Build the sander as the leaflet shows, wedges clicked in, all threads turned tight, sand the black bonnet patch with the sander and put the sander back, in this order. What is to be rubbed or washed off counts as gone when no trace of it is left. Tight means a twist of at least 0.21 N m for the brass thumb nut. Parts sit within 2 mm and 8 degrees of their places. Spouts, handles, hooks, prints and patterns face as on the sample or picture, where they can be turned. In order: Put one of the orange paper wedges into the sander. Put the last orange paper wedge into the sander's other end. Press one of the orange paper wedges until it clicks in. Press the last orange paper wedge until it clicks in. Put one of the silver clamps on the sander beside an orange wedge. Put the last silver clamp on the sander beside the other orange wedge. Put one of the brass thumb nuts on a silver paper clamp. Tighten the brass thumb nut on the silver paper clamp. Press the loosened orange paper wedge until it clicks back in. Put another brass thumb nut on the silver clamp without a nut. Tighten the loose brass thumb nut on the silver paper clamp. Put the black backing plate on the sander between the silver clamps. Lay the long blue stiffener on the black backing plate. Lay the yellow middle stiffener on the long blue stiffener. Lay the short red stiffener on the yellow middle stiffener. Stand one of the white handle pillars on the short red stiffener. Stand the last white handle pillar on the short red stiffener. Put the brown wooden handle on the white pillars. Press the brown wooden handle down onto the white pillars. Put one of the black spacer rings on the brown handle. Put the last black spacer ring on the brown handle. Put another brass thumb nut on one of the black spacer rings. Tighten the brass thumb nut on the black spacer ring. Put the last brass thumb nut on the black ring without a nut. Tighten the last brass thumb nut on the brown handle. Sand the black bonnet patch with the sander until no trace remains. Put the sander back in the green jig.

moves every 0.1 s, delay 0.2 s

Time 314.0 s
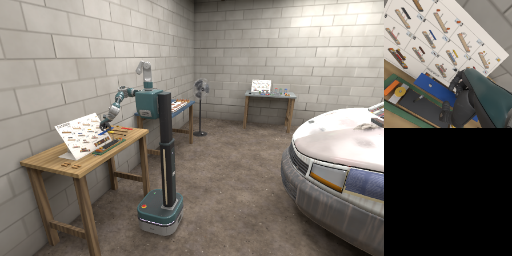C519 R313656672499600500405499531015t517526607i517566608m506545563r490542556l478542551e339582743

hold
R502504499
R501509499
R501512499500501500500
R502509499e499514501
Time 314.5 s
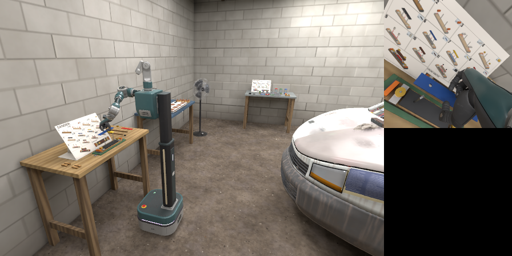C519 R313657672499600500405499530015t517526607i517566608m506545563r490542556l478542551e339582743

R502505499
hold
hold
R501500499
hold
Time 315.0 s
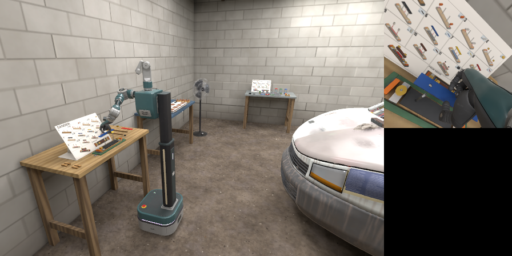C519 R314661672499600500405500531015t517526607i517566608m506545563r490542556l478542551e338586743

hold
hold
R500500500
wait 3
R505503499498500499500
R510506500496500499500
R511508500495499499500
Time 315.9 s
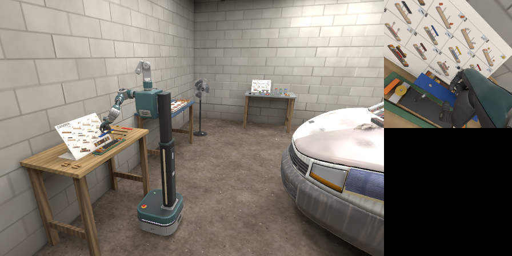C519 R313661672499600500405500531015t517526607i517566608m506545563r490542556l478542551e339586743

R509507500
R505507500498500500500
R502507499
R501507499
R501506499
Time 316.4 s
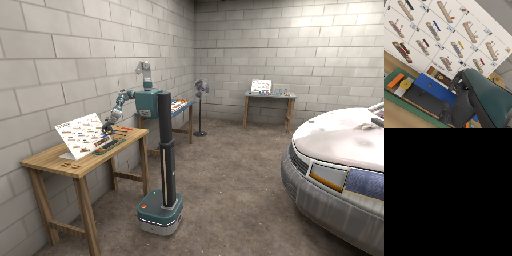C519 R317664672501600494405502530015t517526607i517566608m506545563r490542556l478542551e339590746

R501504499
hold
hold
hold
R501509500
